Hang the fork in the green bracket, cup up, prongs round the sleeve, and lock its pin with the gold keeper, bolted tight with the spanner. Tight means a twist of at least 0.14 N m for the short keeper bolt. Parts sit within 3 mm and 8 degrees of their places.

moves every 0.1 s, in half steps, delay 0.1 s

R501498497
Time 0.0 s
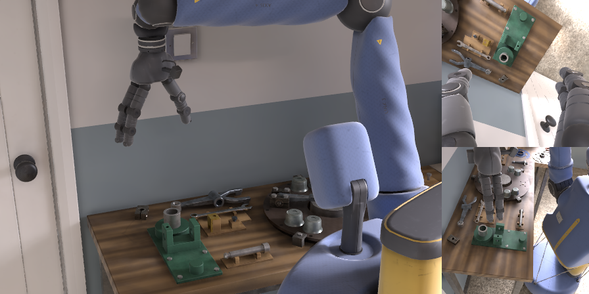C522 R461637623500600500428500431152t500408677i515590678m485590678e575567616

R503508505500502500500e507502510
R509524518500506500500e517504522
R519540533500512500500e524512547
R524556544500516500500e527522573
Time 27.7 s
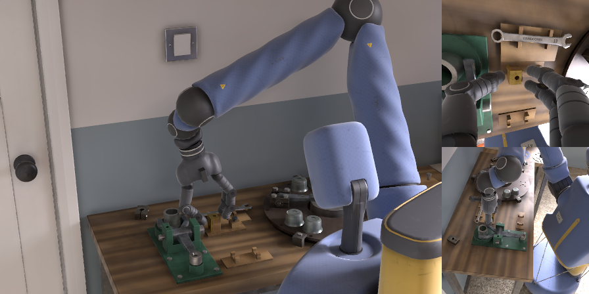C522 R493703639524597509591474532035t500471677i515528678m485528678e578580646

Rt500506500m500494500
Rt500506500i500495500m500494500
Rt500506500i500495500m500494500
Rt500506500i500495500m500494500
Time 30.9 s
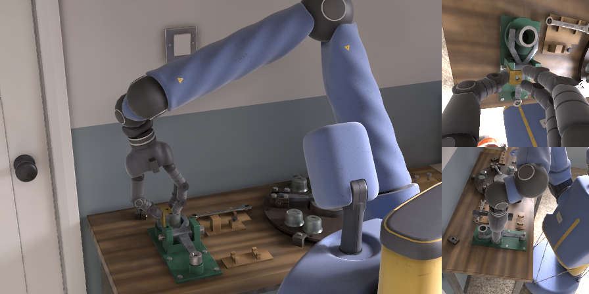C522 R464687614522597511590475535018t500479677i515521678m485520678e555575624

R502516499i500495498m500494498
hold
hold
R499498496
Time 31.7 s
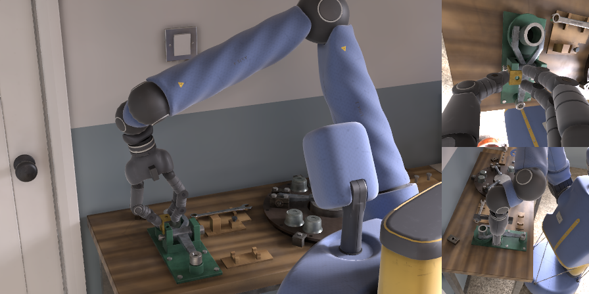C522 R465690614521597510591477536019t500479677i515521678m485520678e555576628

R501510497
R499512498
R499510498
R501510497
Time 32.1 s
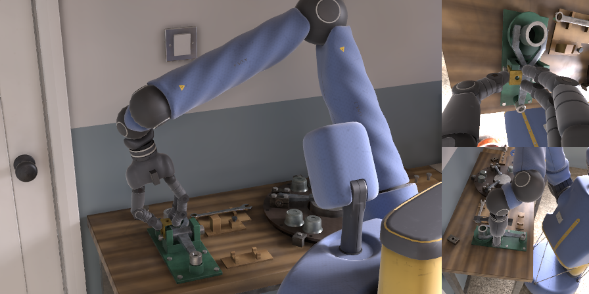C522 R465693614521597510591477536019t500479677i515521678m485520678e555577630

R499510496
R498508497
R499504498
R501502497
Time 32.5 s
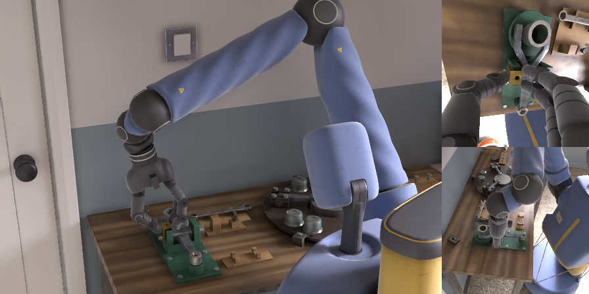C522 R465695614521597510591477536019t500479677i515521678m485520678e554578631

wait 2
Rt500506498i500496499m500495499
Rt500502500i500499500m500498500
Rt500499500i500501500m500501500
Rt500498500i500502500m500502500
Rt500497500i500503500m500503500
Rt500496500i500504500m500504500
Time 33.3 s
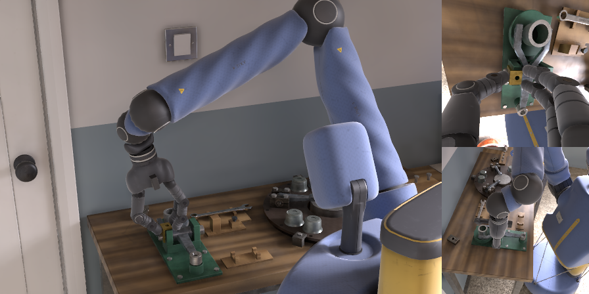C522 R465696614521597510591477536022t500478677i515523678m485522679e554578632

Rt500495500i500504500m500504500
Ri500501500m500503499
hold
hold
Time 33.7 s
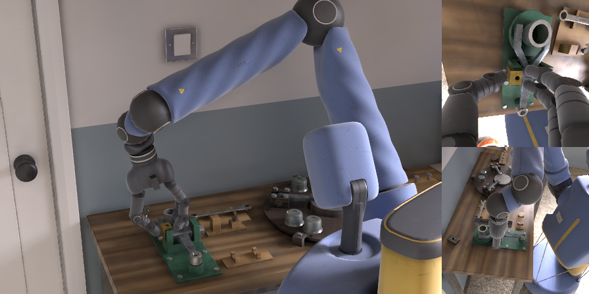C522 R465696614521597510591477536031t500472677i515526678m485526678e554579632

R501494497
R501482497
R501468497
R501464497
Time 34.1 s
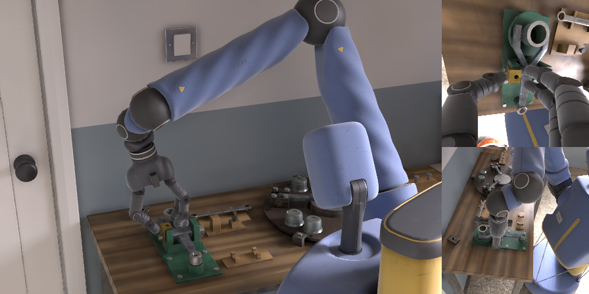C522 R465692614521597510591477536031t500472677i515526678m485526678e555577630

R499468496e511488481
R498480497e506492487
R499494498500500500500e501498497
hold
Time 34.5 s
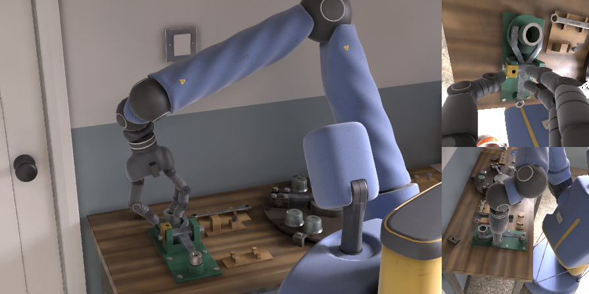C522 R465688614521597510591477536031t500472677i515526678m485526678e557575627

hold
Ri500501500
Rt500491503i500510503m500509503
Rt500470506i500525504m500528505
Rt500450503i500548503m500550503
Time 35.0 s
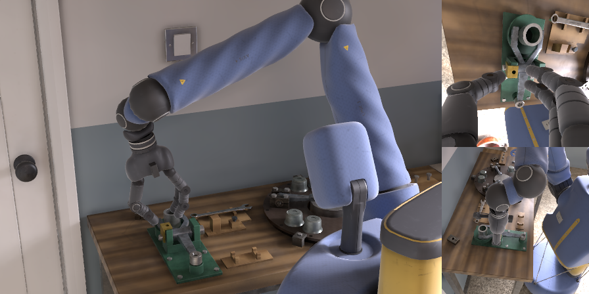C522 R465688614521597509591477536051t500462680i515535681m485536681e557575627

Rt500449497i500550499m500552498
Rt500465494m500534496
Rt500482495i500521495m500519495
Ri500510497
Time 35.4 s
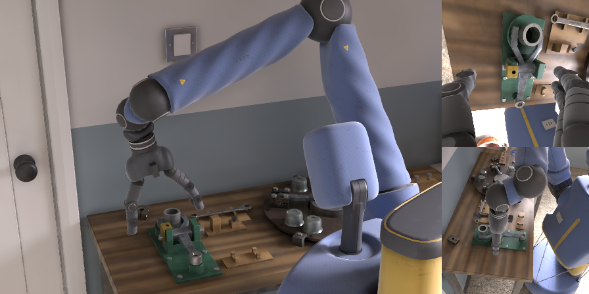C522 R465688614521597509591477536152t500411678i515585680m485586680e557575627

Rt500497499
R502498499500496500500t500503499i500497499m500497499
R512494504497482502500t500511500i500489500m500489500
R524492511494468506500t500512500i500489500m500488500
